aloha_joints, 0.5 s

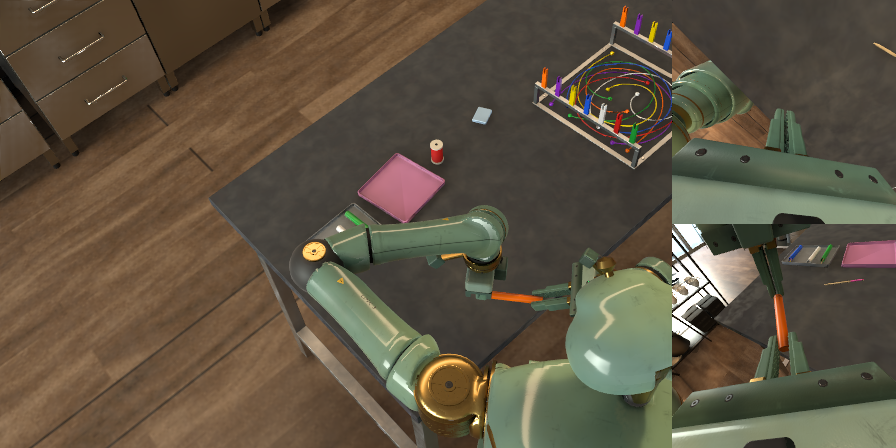R joints 62 22 -75 112 -123 49 -25, 378 124 105, -1 87 -50, 100 1 0, 14. L joints 103 59 -99 130 121 -102 13, 376 233 112, 0 0 -100, 100 0 0, 3. Torso joints 316. Camera -343 149 1399, 53 26 -81, 23 -96 -16
[1.795, 1.030, -1.725, 2.269, 2.111, -1.786, 0.225, 0.02, 1.079, 0.393, -1.306, 1.963, -2.154, 0.863, -0.437, 0.13, 0.316]

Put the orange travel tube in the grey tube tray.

[1.796, 1.027, -1.725, 2.271, 2.111, -1.786, 0.230, 0.32, 1.079, 0.391, -1.306, 1.962, -2.154, 0.862, -0.437, 0.00, 0.316]
